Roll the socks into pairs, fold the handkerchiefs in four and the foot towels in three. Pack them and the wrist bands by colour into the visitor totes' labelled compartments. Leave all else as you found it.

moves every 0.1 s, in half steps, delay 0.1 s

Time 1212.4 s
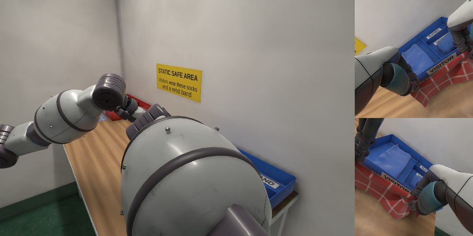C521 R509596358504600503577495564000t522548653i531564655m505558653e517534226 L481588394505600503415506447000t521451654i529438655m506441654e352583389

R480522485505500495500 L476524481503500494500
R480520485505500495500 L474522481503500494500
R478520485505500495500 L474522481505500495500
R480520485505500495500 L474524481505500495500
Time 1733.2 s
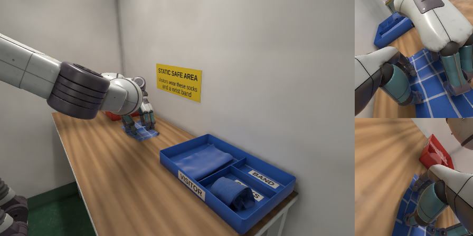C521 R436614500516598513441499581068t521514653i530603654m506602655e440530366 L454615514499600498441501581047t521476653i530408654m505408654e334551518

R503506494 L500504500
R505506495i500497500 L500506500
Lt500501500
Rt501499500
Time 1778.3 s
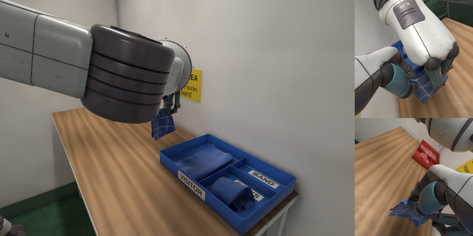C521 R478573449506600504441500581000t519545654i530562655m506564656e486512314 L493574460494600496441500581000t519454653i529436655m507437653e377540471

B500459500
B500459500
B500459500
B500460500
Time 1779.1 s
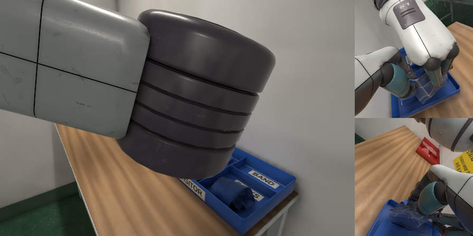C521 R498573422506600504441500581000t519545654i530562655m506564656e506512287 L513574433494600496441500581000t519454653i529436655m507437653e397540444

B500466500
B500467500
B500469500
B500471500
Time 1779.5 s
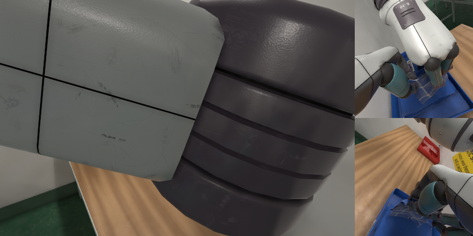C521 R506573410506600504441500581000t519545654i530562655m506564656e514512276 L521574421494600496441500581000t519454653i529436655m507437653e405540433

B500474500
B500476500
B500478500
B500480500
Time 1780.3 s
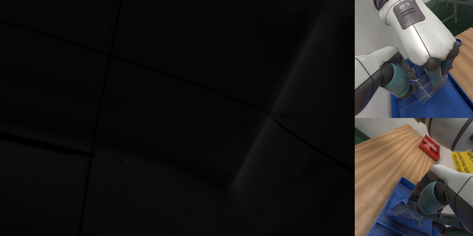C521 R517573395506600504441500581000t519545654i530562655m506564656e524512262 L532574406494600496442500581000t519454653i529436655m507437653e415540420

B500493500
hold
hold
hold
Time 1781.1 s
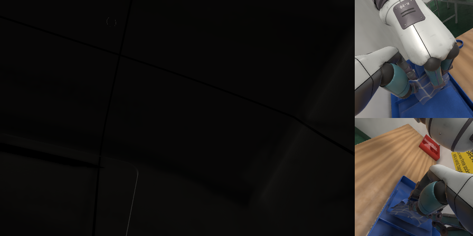C521 R518573394506600504441500581000t519545654i530562655m506564656e525512261 L533574405494600496441500581000t519454653i529436655m507437653e416540418

hold
hold
hold
hold
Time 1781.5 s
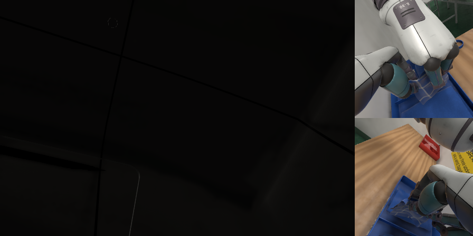C521 R518573394506600504441500581000t519545654i530562655m506564656e525512261 L533574405494600496441500581000t519454653i529436655m507437653e416540418

hold
R505500505498500498500 L505500505498500498500
R513500512497500496500 L511500509497500496500
R518502518493500495500 L516502516493500495500
R522508519491502495500 L520506519491498495500
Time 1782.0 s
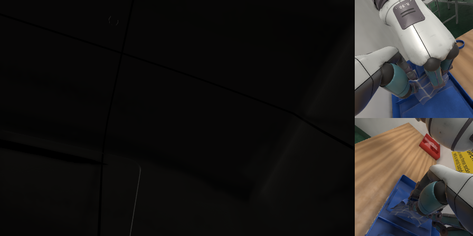C521 R520573395508600502441503581000t519545654i530562655m506564656e525512265 L535574406496600494441502581000t519454653i529437655m507437653e417539418

R522510521491502493500 L522506521491498493500
R522510521491500493500 L522506519491500493500
R522508519491500491500 L520508519491500491500
R518510518491500491500 L518510516491498491500
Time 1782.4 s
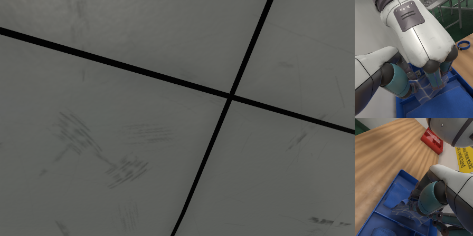C521 R525574399512599495442511581000t519545654i530562655m506564656e525510273 L539575409501599487441511580000t519454653i529437655m507437653e420538416

R514512514489500493500 L514514516491498493500
R512512514489500493500 L513512512491498493500
R513512512491502491500 L511512511491498493500
R507514509491502491500 L507514509491498493500
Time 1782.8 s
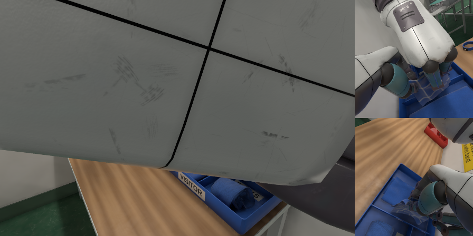C521 R528577402517598488443520580000t519545654i530562655m506564656e524508280 L543578412506598480441520578000t519454653i529437655m507437653e422538414

R505516507489502491500 L503516506491500491500
R501516506489500493500 L502516504491500491500
R500518504491500493500e497488526 L502518504489500493500
R502516502491500493500e497488524 L502516504489498493500
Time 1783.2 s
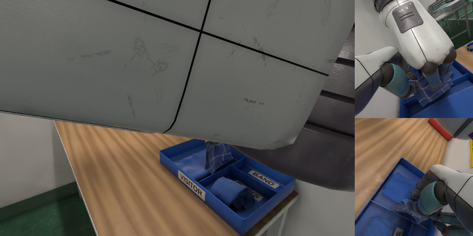C521 R530580403522595481445529579000t519545654i530562655m506564656e523507285 L544581413512596473442529576000t519454653i529437655m507437653e422540413

R502516504491500491500 L503516504491498493500
R500518504489502493500 L502520502491498493500
R502516504491502493500 L502516502491500493500
R502512504493500493500 L500514504493500493500
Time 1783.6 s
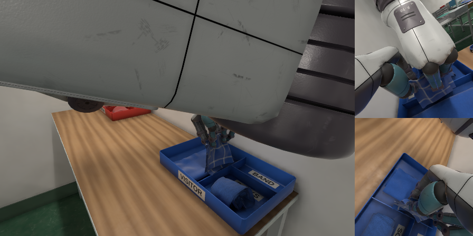C521 R530584403527593473448537577000t519545654i530562655m506564656e522506291 L545584414517592466443537573000t519454653i529437655m507437653e422541411

R500512500495500495500 L500510504495500495500
R500508500494500497500 L500510502494500497500
hold
R500500502
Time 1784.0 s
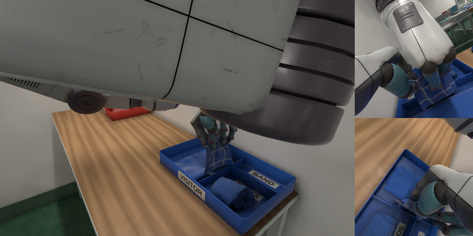C521 R530586404530590470449542575000t519545654i530562655m506564656e521506293 L545586414520590462445543572000t519454653i529437655m507437653e423541411

hold
hold
hold
hold
hold
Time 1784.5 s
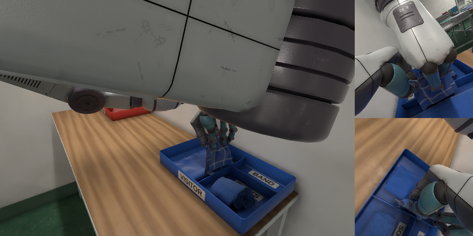C521 R530586404530590470449542575000t519545654i530562655m506564656e521506293 L545586414520590462445542572000t519454653i529437655m507437653e423541411

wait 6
R498504504 L498504504
R495510505 L495508507
R493514509 L493512511
R491516511 L490514513
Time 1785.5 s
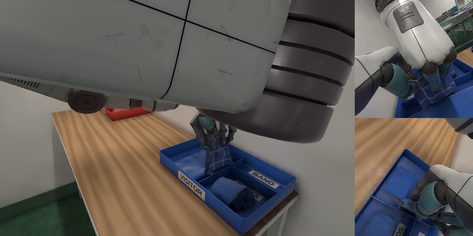C521 R530587405530590469449542575000t519545654i530562655m506564656e520507294 L544588415520590462445542572000t519454653i529437655m507437653e422541411

R488516515 L488514515
R488514517 L486512516
R488512519 L486510518
R486510518 L485510520
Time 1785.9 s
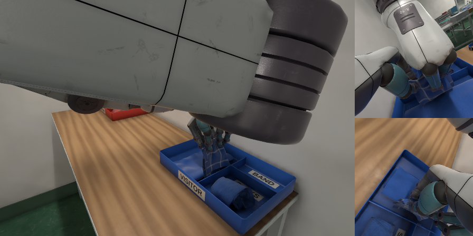C521 R527590408530590469449542575000t519545654i530562655m506564656e518509298 L541590419520590462445542572000t519454653i529437655m507437653e421542412

R486510518 L485510520
R486508518 L487510521
R486510518 L488508519
R486512518 L486510518
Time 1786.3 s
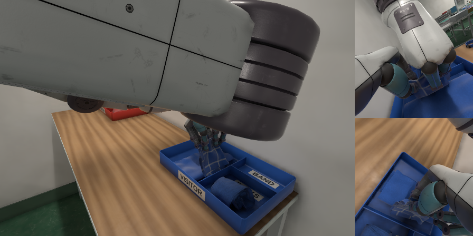C521 R524592412530590470449542575000t519545654i530562655m506564656e516510302 L538592423520590462445543572000t519454653i529437655m507437653e420541413

R486514518 L486514518
R486512518e492500519 L488514519
R488512519 L488512519
R488512519 L486512518
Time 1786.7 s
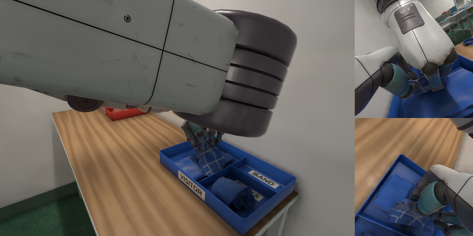C521 R522595416530590469449542575000t519545654i530562655m506564656e514511306 L536595427520590462445543572000t519454653i529437655m507437653e420541414

R486514516 L486514516
R486514516 L488514517
R486514516 L488514517
R488516517 L488516517
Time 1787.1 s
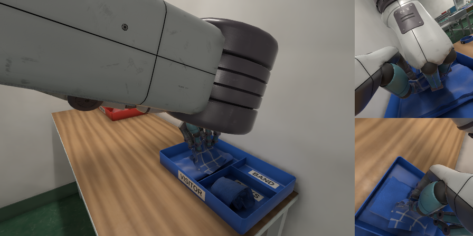C521 R519598420530590469449542575000t519545654i530562655m506564656e512513310 L533598430520590462445543572000t519454653i529437655m507437653e419540415

R490518513502500500500 L488516515502500502500
R490518513 L490516513
R491518511502500500500 L493518511504500502500
R493520511504500500500 L495520509
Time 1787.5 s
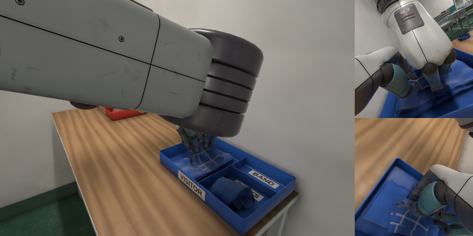C521 R517602423529591470449541575000t519545654i530562655m506564656e509515313 L531602433519591463444541572000t519454653i529437655m507437653e420539416

R495522507 L495520509
R495520505 L495518507502500502500
R498514504502500500500 L495516505
R498510502 L498510502
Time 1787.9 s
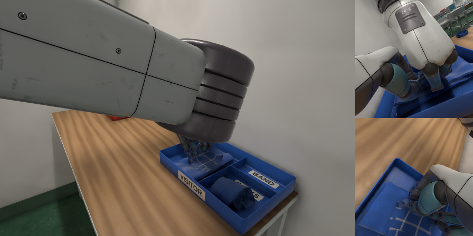C521 R516606424529591472449540576000t519545654i530562655m506564656e508518313 L530606435518591464444540572000t519454653i529437655m507437653e422536415

L500506502502500500500
R500502500
L500500500
R500500500500500502500
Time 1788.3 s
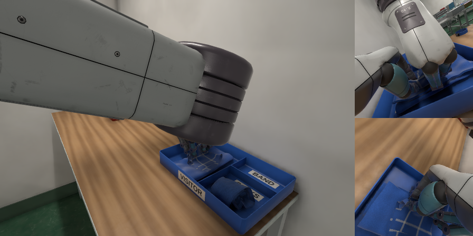C521 R516606424529592472449539576000t519545654i530562655m506564656e508518313 L530606435518592465444539573000t519454653i529436655m507437653e422536415

hold
R500500500
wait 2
R498500502502500500500t506534486m501488493 Lt506469487m500507496
Rt504522492i499491496m500497496 L500498502502500502500t505481493i500512495m500499499
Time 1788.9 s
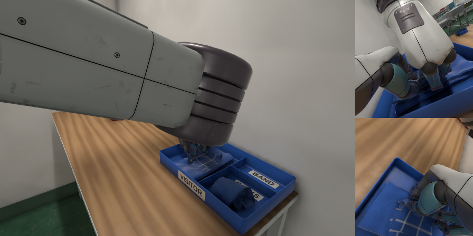C521 R515606424528592473448539576000t519545654i530562655m506564656e507518313 L530607435518592465444539573000t519454653i529437655m506437653e422536415

R498500502504500502500t503500498i500512501m499513500 L498498504504500502500t503502499i501492500m499486501
R498498504503498504500t502486499i500521500m499515499 L498498504506500503500t502515500i500480500m500479501
R498498504503498504500t502482500i500520500m500515499 L496500503505500505500t502519501i499479500m500480501
R498498504506500503500t500485501i500514499m500512500 L498498504503502504500i500484499m500489501
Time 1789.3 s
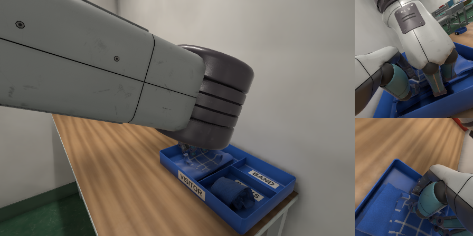C521 R515606425526593475447536577024t521535653i530581655m506578654e508519313 L529606436516593468443535574026t521465653i530420655m506418654e420538416

R498498504506500503500t500495500i500505499 L497498506504502502500t500505500i500494499
R496500503505500505500i500501500m500506501 L498498504506500503500i500499500
R495500505m500504500 L498500504505500505500
R496500503504500502500 L498500504m500501500
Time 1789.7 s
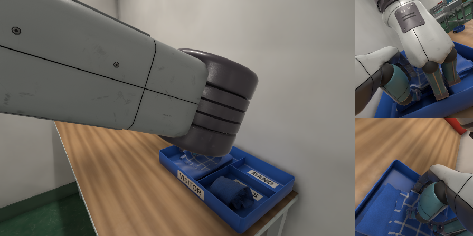C521 R514606426524595479446531578035t522530653i530586655m506586655e508520311 L528606437513595471442531576036t521470653i530414655m506414655e420538417

R495498505504498502500m500503500 L500498504502500502500
Rm500502500e502496500
L500498500502500500500
hold
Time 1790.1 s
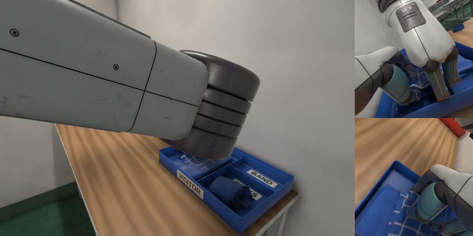C521 R514606426523595481445529578036t522530653i530586655m506588654e509520310 L528606437512595472442530576035t521470653i530414655m506415655e420538417

Rm500500501
hold
Rt500497501i500503500m500503500 Lt500502501i500498500m500497500
R500494500502500502500t500494501i500506500m500506500 L502494500502500502500t500505501i500495500m500494500
R500486500505500505500m500507499 L502488500505500505500t500505500i500494500m500494500
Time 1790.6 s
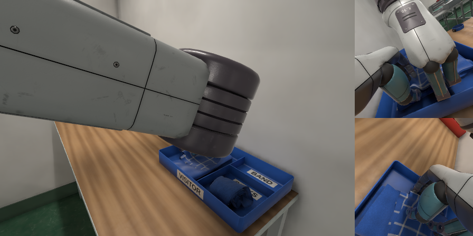C521 R514606426523595481445529578039t521529653i530587655m506588655e509520310 L528606437512595473442529576038t521471653i530413655m506413655e419538417

R500480498507500505500m500506500 L502482498507502505500i500496500
R500478496509500507500m500501500 L500480498509502507500
R500476496509498507500m500498500 L502476498509500507500t500501500e490494513
R500472496509498507500 L504472498509500507500e492492513
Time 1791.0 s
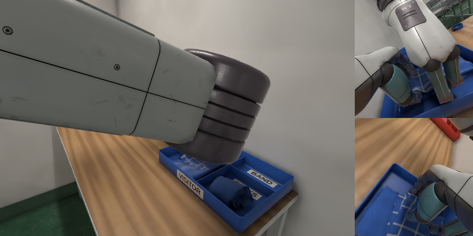C521 R513602426519597486444522580048t521525654i530592655m506594655e511520305 L528602437508597478442522578047t521475653i530408655m506408655e418538419

R501466494509500507500 L504468498509502507500
R499468492509500505500 L505468495507502509500
R501466490509500505500 L507464495507500509500
R503462490509498505500 L508462497505500507500
